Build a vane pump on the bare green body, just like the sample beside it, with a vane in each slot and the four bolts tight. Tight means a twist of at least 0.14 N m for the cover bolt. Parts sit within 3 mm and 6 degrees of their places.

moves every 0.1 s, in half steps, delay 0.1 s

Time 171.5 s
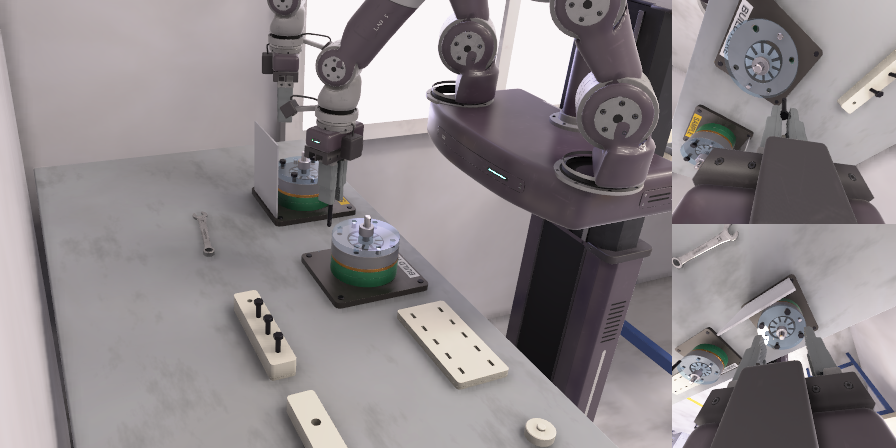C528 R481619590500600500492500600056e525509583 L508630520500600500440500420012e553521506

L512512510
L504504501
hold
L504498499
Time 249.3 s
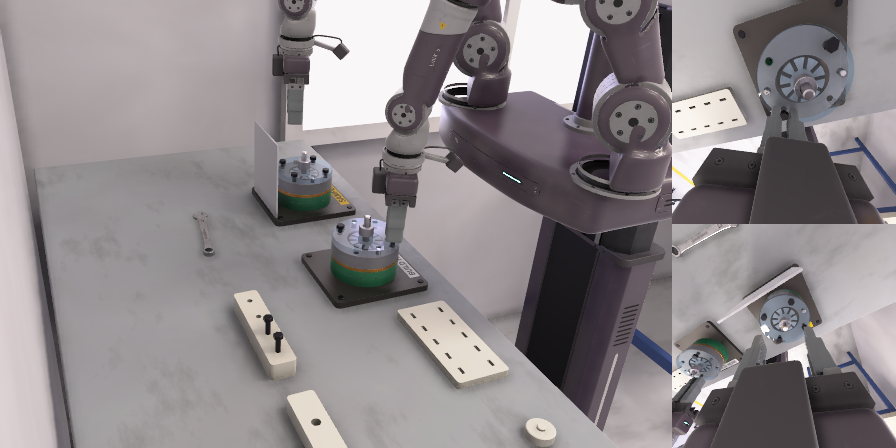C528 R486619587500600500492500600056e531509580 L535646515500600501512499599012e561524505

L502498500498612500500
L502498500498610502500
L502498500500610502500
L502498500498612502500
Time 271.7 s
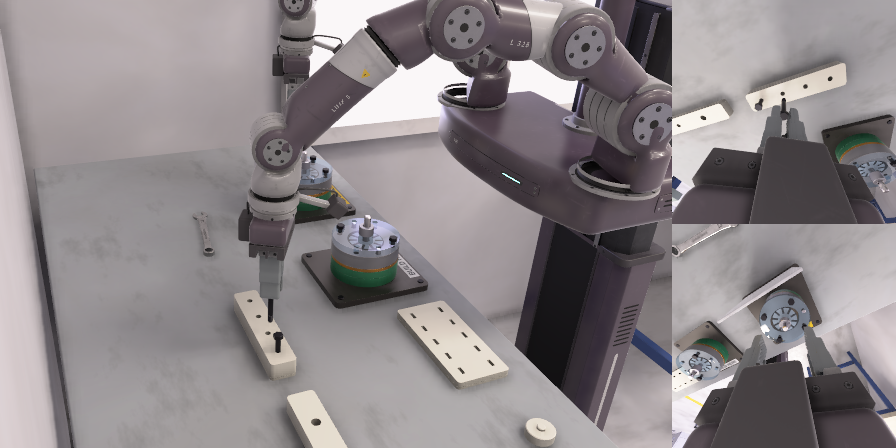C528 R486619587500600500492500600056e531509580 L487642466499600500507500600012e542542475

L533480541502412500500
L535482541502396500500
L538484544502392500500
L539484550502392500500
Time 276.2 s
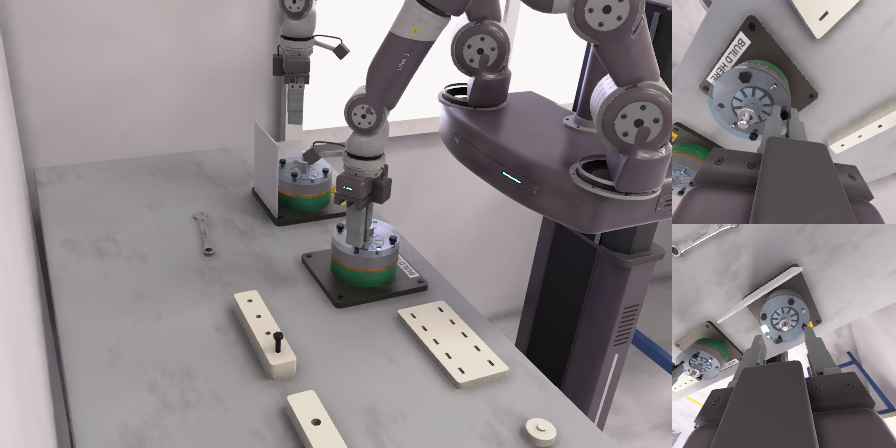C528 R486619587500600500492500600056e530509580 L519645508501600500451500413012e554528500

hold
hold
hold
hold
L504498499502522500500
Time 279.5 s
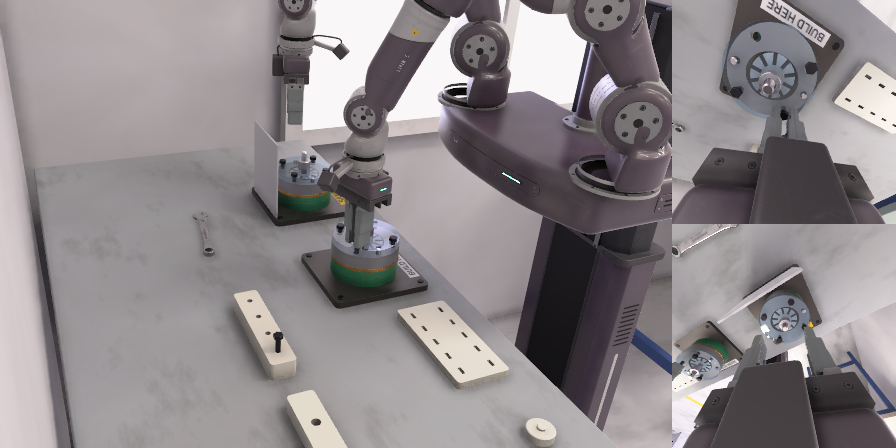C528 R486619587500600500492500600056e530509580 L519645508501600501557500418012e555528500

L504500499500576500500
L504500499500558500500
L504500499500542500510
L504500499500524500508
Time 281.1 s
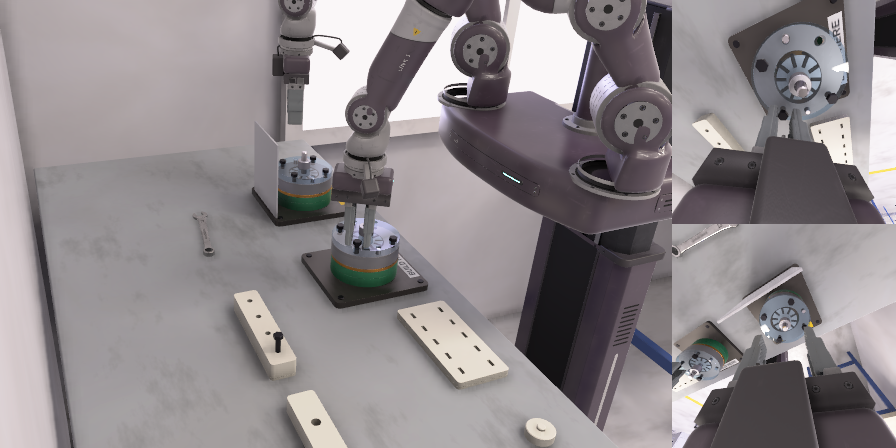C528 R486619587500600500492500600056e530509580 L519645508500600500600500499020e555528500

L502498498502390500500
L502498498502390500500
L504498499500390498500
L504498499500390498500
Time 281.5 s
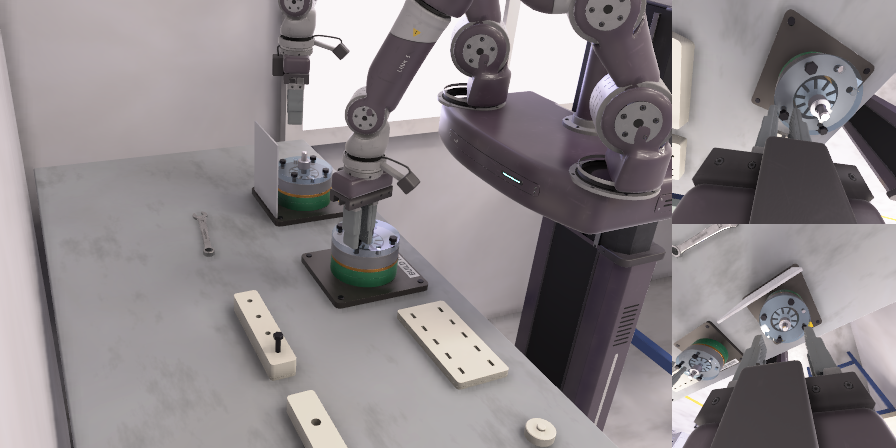C528 R486619587500600500492500600056e530509580 L519645508501600500560499580020e555528500

L502498500500392500500
L502498500500390500500
L502498500500392500500
L502498500500392500500
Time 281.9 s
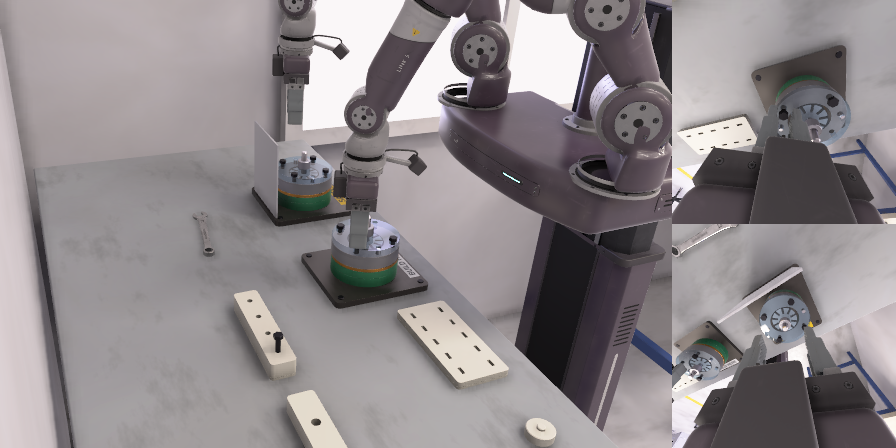C528 R486619587500600500492500600056e530509580 L519645508501600500493500600020e555528500

L502498500500390500500
L502498498500390500500
L504498497500390500500
L504498499500390500500
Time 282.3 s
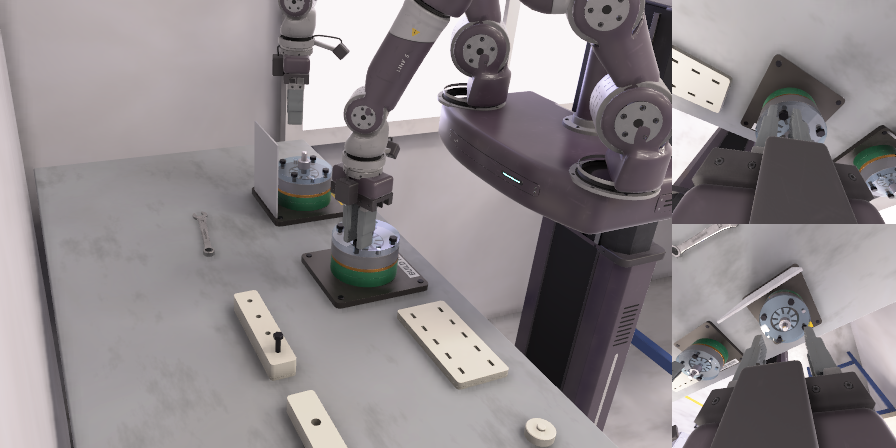C528 R486619587500600500492500600056e530509580 L519645508501600500422501563020e554528500

L502500500500390500500
L502500500500390500500
L502498500500394500500
L502498500500412500500
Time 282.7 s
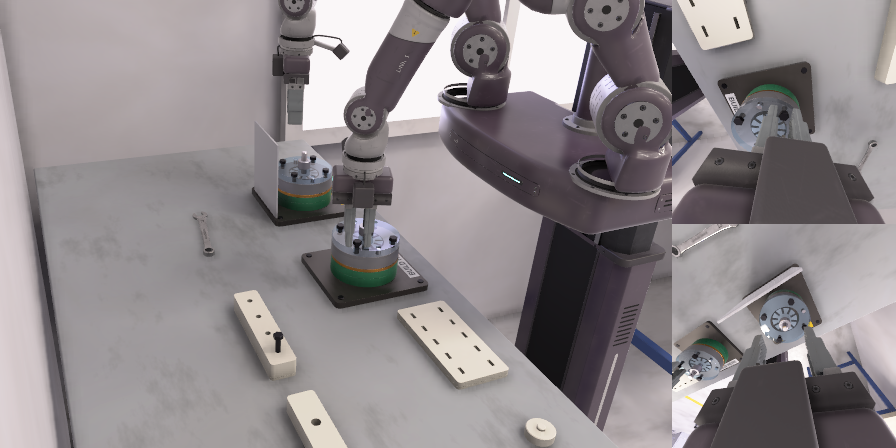C528 R486619587500600500492500600056e530509580 L519645508501600501401502485020e554529500

L504498499500438500500
L504498499500466502500
hold
hold
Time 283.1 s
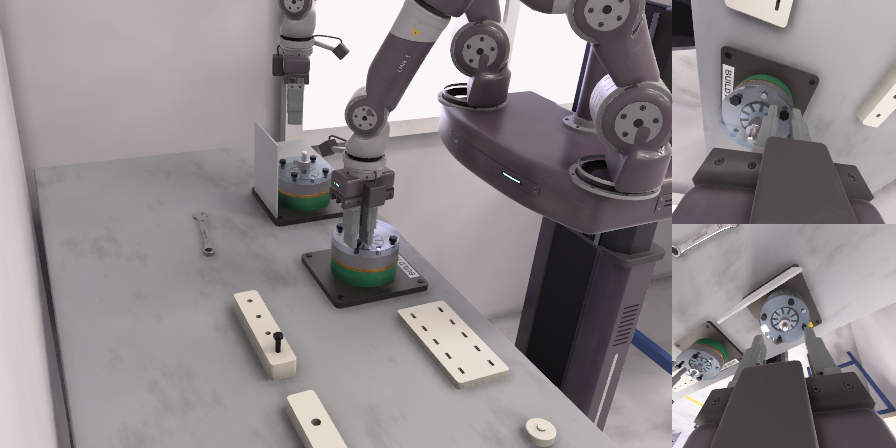C528 R486619587500600500492500600056e530509580 L519645508501600501414501448020e555528500

hold
L502498498500500500480
hold
hold
hold
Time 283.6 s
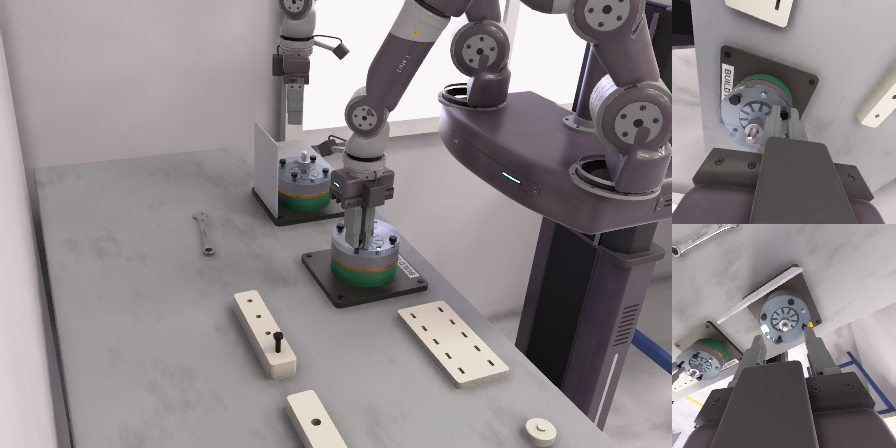C528 R486619588500600500492500600056e530509580 L519645508501600501414501448012e555528500

L504498499500514500500
L504498499500536500500
L504498499500562500500
L504498499500588500500
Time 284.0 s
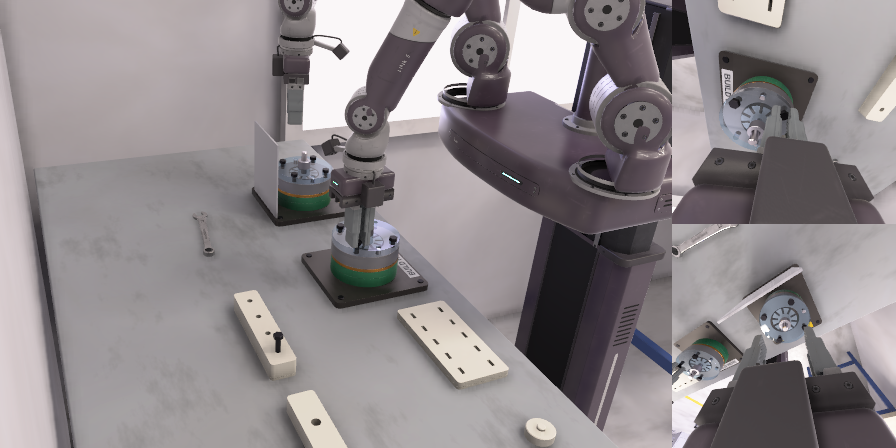C528 R486619587500600500492500600056e531509580 L519645508501600501409501459012e555528500

L504500499500606500500
L504500499500610500500
L504500499500610500500
L504500499500612502500
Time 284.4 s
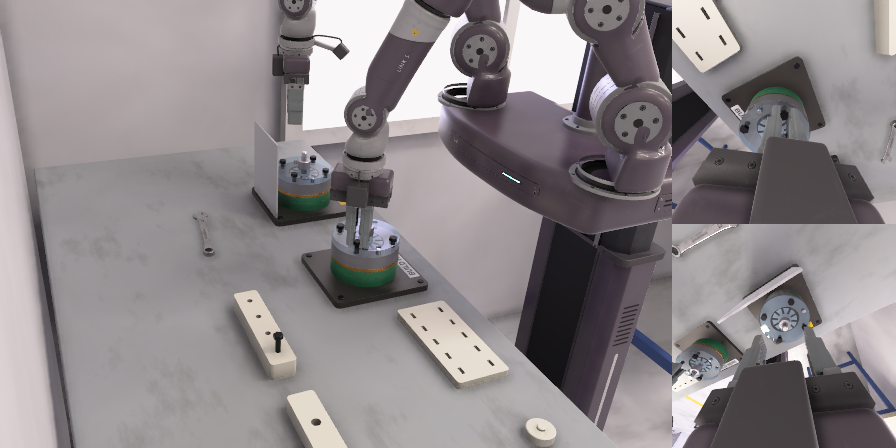C528 R486619587500600500492500600056e531509580 L519645508501600501405501531012e554528500

L504500499500610502500
L504500499500612500500
L504500499500610500500
L504500499500610500500
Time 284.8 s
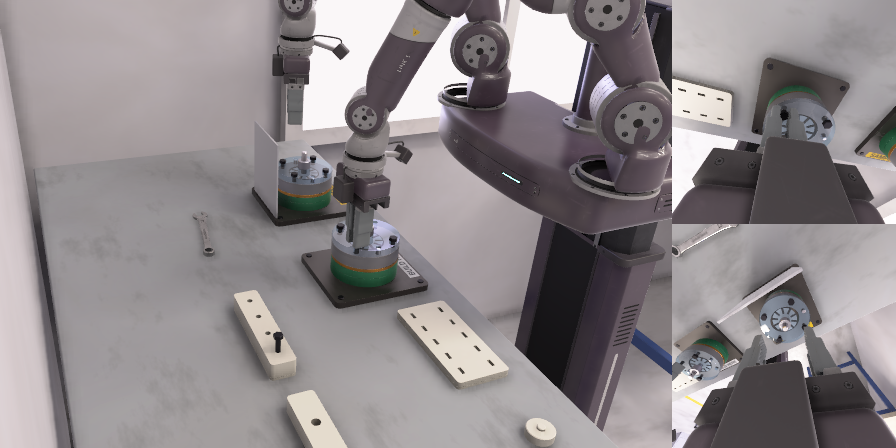C528 R486619587500600500492500600056e530509580 L519645508501600501460500592012e555528500

L504500499500610500500
L504500499500610500500
L504500499500612500500
L504500499500612500500
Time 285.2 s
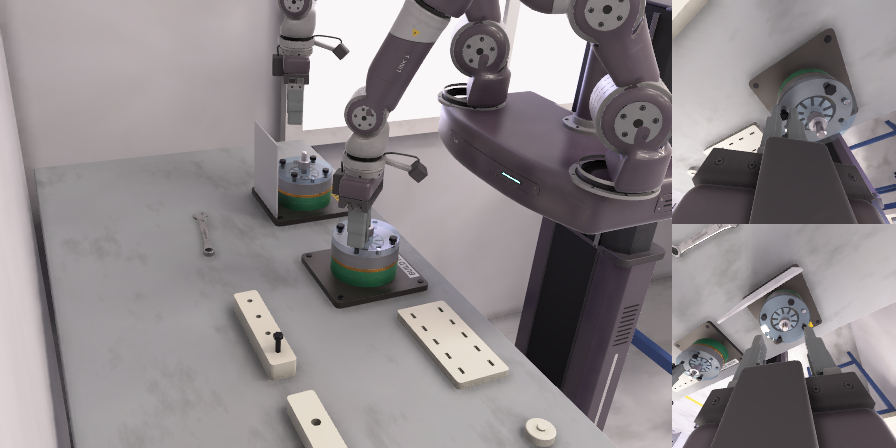C528 R486619587500600500492500600056e530509580 L519645508501600501540499592012e555528500

L504500499500610500500
L504500499500610502500
L504500499500608502500
L504500499500610500500
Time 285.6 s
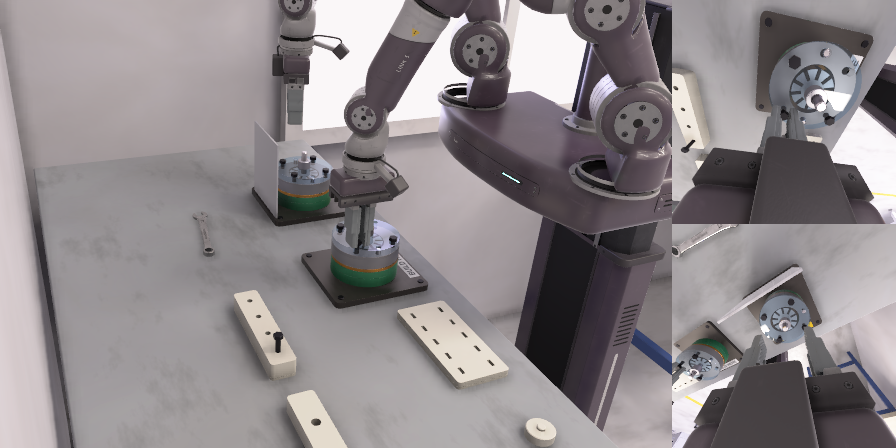C528 R486619587500600500492500600056e530509580 L519645508501600500595499531012e555528500

L504500499500612500500
L504500499500610500500
L504500499500610500500
L504500499500612500500
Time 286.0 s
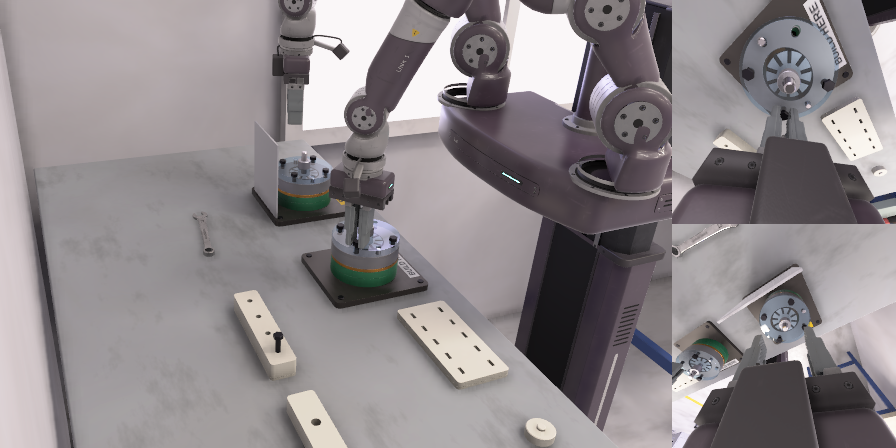C528 R486619587500600500492500600056e531509580 L519645508501600500587499451012e555529500

L504500499500604500500
L504500499500588500500
L504500499500570500500
L504500499502550500500
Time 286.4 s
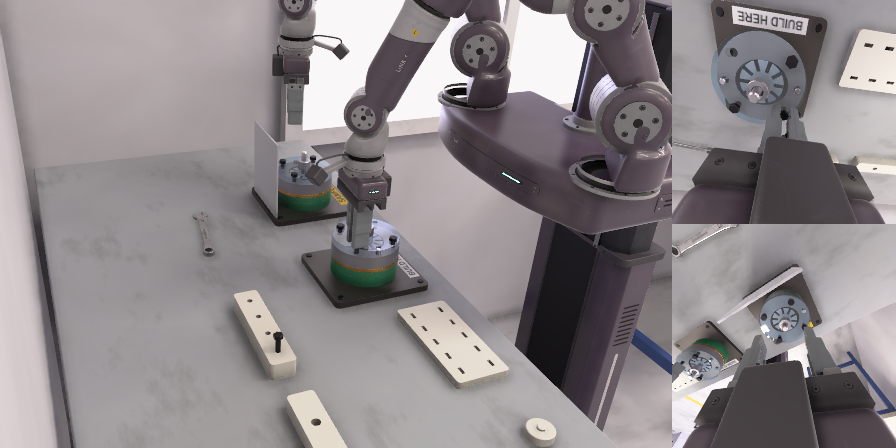C528 R486619587500600500492500600056e530509580 L519645508501600500529500404012e555529500

L504500499502530500510
L504500499500512500508
L504500499500504500500
hold
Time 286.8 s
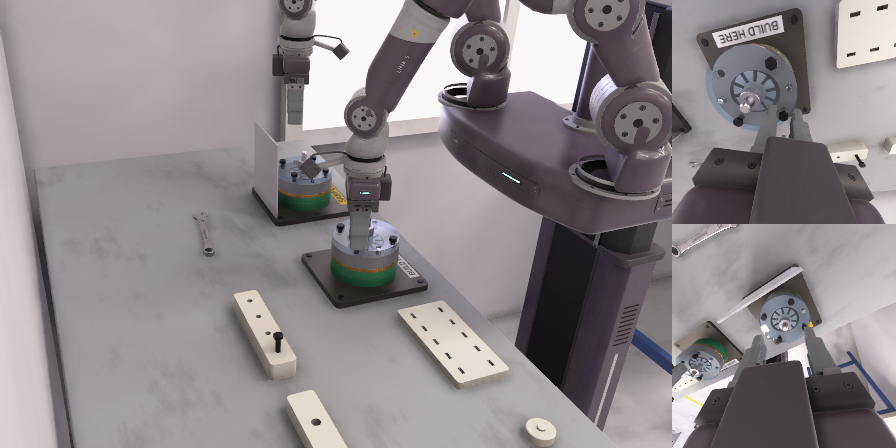C528 R486619587500600500492500600056e530509580 L519645508501600500504500400020e554529500

L500498498500490502500
L500496498500476502500
L502496500500454500500
L502498500500428500500
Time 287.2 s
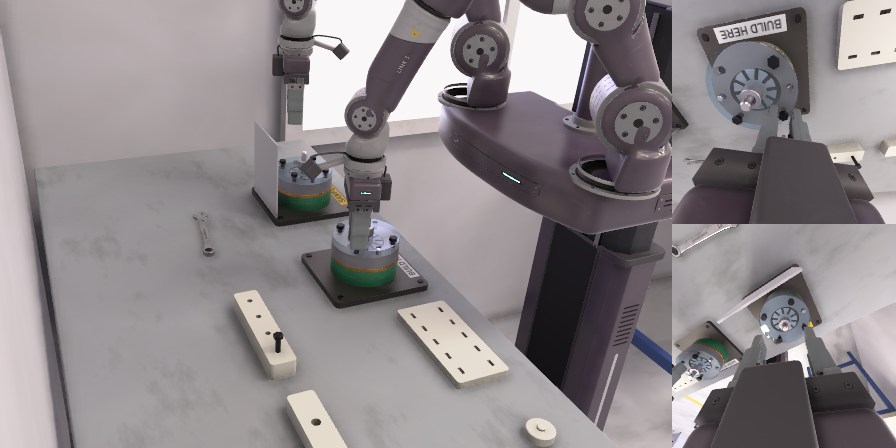C528 R486619587500600500492500600056e530509580 L519645508501600500511500401020e555529500

L502500500500408500500
L502500500500398500500
L502498500500392500500
L504498499500392500500
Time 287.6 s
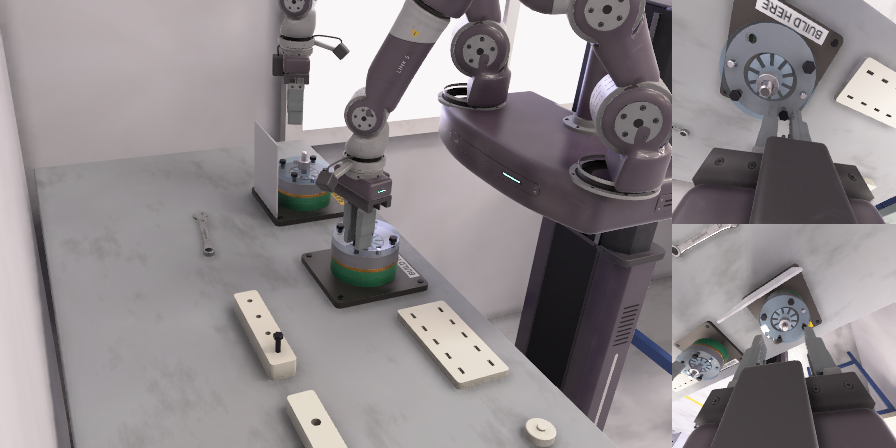C528 R486619587500600500492500600056e530509580 L519645508501600500569500427020e554529500

L504498497500390500500
L502498498500390500500
L502498500500392500500
L502498500500390500500
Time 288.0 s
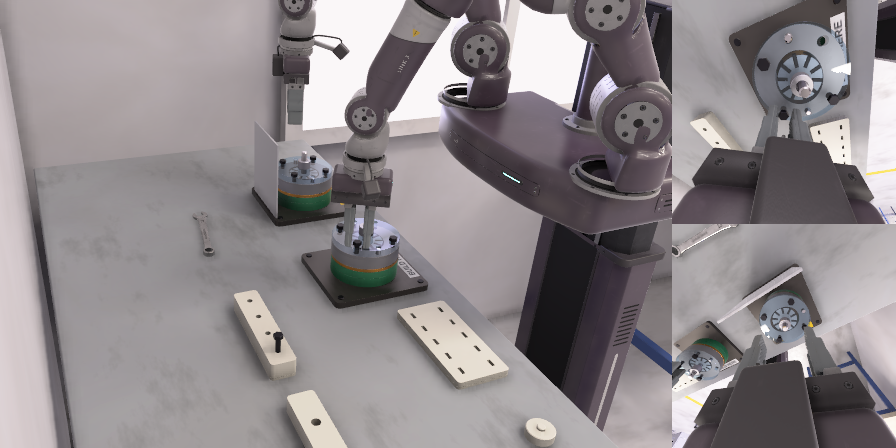C528 R486619587500600500492500600056e530509580 L519645508501600500600499501020e555529500

L502498500500388500500
L504498499502390500500
L504500499502392500500
L502500498500392498500
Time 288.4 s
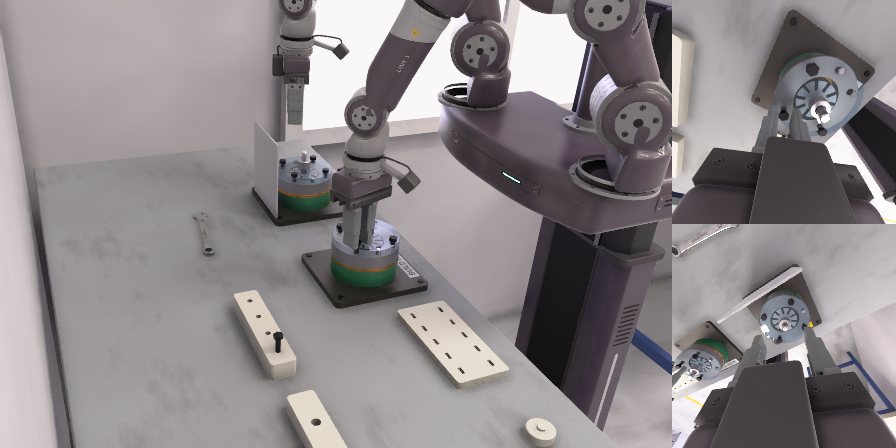C528 R486619588500600500492500600056e530509580 L519645508501600500567499574020e555528500

L502498500500390498500
L502498500500390500500
L502498500500390500500
L504498499500388500500
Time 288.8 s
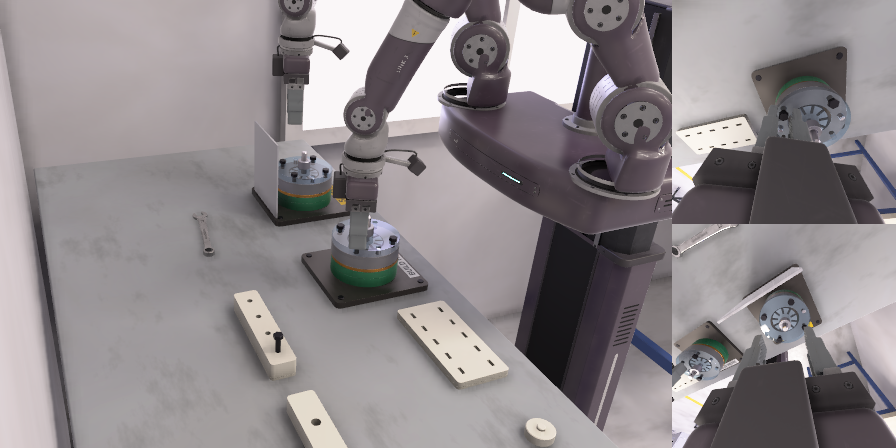C528 R486619587500600500492500600056e530509580 L519645508501600500492500600020e554529500

L502498500500390500500
L502498500500390500500
L502498498500392500500
L504498497500390500500
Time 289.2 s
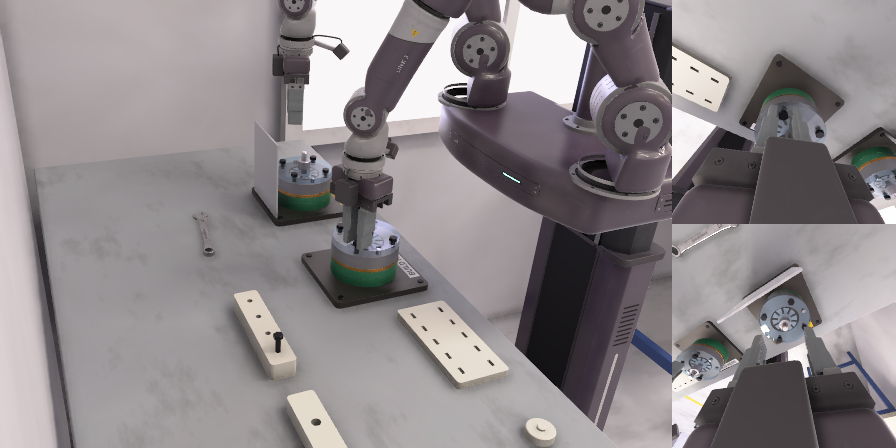C528 R486619587500600500492500600056e530509580 L519645508501600500421501561020e554529500

L504498499500390500500
L502498500500390500500
L502500500500402500500
L502500500500424500500
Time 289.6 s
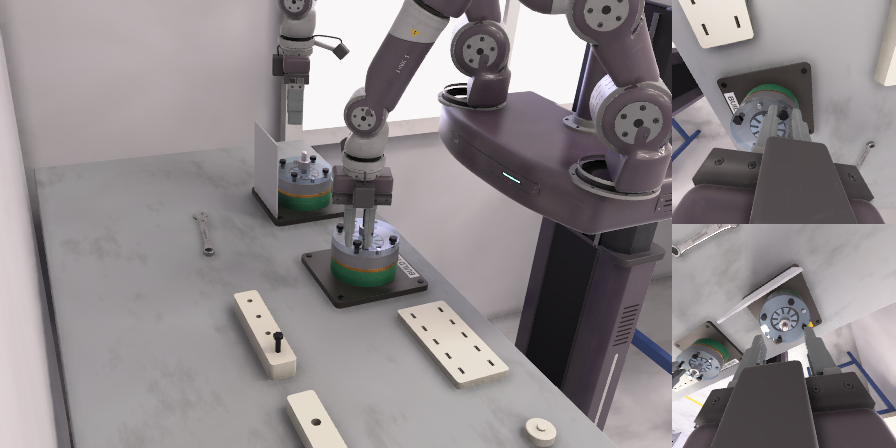C528 R486619587500600500492500600056e530509580 L519645508501600501401501484020e554528500

L504498499500452500500
hold
hold
hold
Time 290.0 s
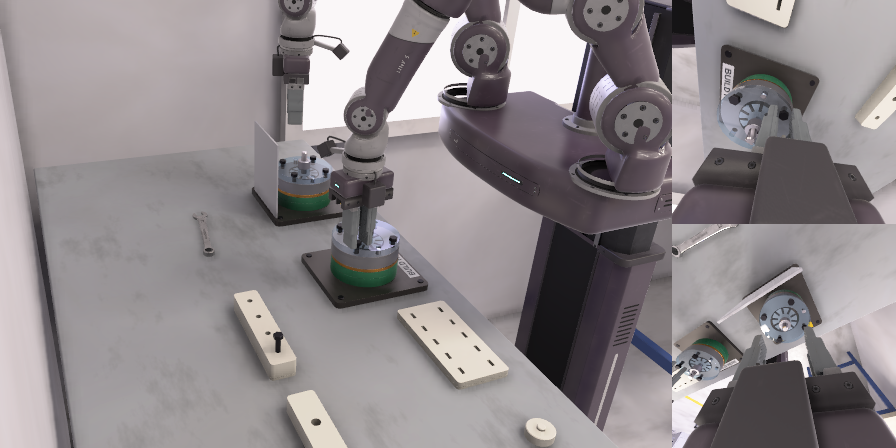C528 R486619587500600500492500600056e530509580 L519645508501600501415502447020e554528500

L502498500500500500480
hold
hold
hold
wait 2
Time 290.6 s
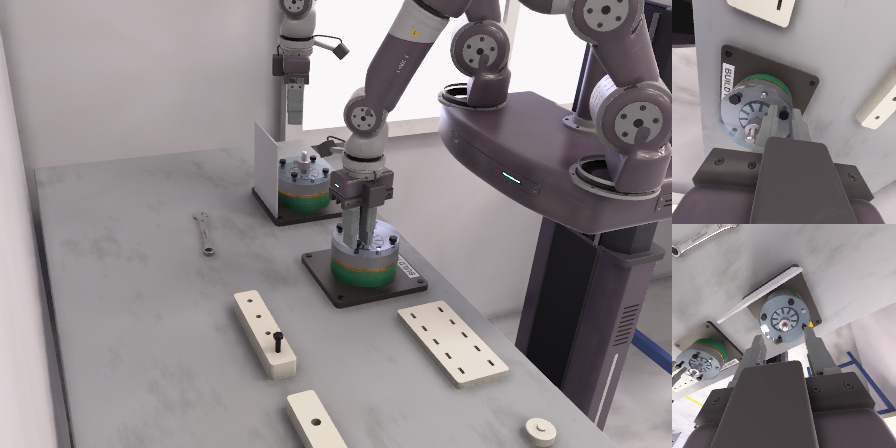C528 R486619587500600500492500600056e530509580 L519645508501600501415502447015e554528500

hold
hold
L502500498500512502500
L502500498500534502500
L502500498498562500500
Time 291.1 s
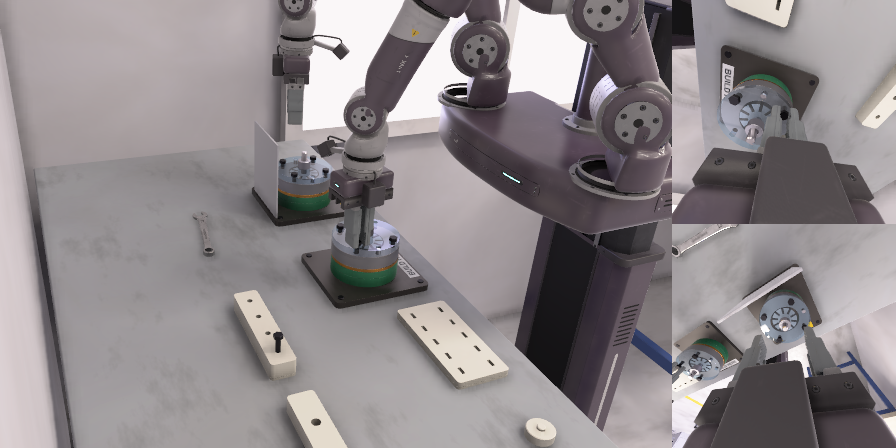C528 R486619588500600500492500600056e530509580 L519645508501600501413501450012e554528500

L502500498498590500500
L502500498500606502500
L502500498502610502500
L502500498500612500500
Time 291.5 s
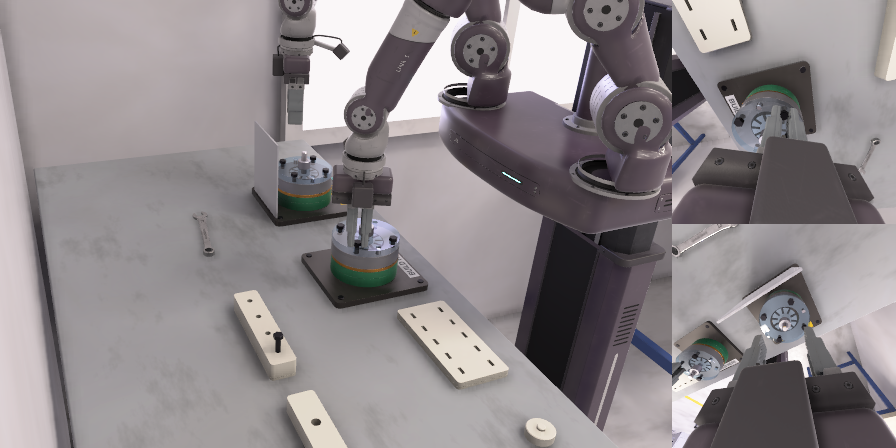C528 R486619588500600500492500600056e530509580 L519645508501600500400501509012e554528500

L502500498500610500500
L502500498500612502500
L502500498500610502500
L502500498500610500500
